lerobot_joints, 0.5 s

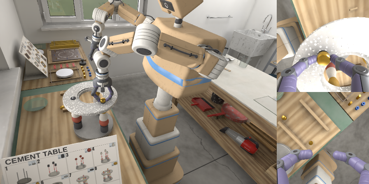R joints 125 57 -125 118 -80 1 -78, 367 -417 1104, 15 -15 -98, -70 -71 0, 37, tips 0 -27 130, 0 27 130. L joints 112 -13 -125 72 -53 32 -12, 415 10 1068, 0 -5 -100, 98 -21 1, 24, tips 0 22 146, 0 -19 146. Torso joints 638. Base. Camera 573 700 1634, -38 -72 -59, -91 41 8
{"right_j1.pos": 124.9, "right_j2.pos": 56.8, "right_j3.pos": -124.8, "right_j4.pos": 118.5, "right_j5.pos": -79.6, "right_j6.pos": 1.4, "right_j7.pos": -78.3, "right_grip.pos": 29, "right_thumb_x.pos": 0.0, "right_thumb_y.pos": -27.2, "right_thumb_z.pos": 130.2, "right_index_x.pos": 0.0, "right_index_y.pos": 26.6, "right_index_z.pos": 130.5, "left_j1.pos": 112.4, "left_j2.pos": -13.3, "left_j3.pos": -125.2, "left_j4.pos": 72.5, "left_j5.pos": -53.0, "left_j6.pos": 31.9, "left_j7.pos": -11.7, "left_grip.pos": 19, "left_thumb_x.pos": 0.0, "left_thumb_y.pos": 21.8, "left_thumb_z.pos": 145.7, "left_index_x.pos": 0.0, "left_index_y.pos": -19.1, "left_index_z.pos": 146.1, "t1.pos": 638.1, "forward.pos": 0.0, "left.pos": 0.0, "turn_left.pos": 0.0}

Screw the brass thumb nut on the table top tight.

{"right_j1.pos": 124.9, "right_j2.pos": 56.9, "right_j3.pos": -124.8, "right_j4.pos": 118.7, "right_j5.pos": -79.5, "right_j6.pos": 1.2, "right_j7.pos": -78.1, "right_grip.pos": 30, "right_thumb_x.pos": 0.0, "right_thumb_y.pos": -28.0, "right_thumb_z.pos": 130.4, "right_index_x.pos": 0.0, "right_index_y.pos": 26.7, "right_index_z.pos": 130.4, "left_j1.pos": 112.7, "left_j2.pos": -13.1, "left_j3.pos": -125.2, "left_j4.pos": 73.4, "left_j5.pos": -52.4, "left_j6.pos": 31.4, "left_j7.pos": -74.5, "left_grip.pos": 7, "left_thumb_x.pos": 0.0, "left_thumb_y.pos": 9.9, "left_thumb_z.pos": 141.5, "left_index_x.pos": 0.0, "left_index_y.pos": -5.5, "left_index_z.pos": 140.8, "t1.pos": 639.2, "forward.pos": 0.0, "left.pos": 0.0, "turn_left.pos": 0.0}
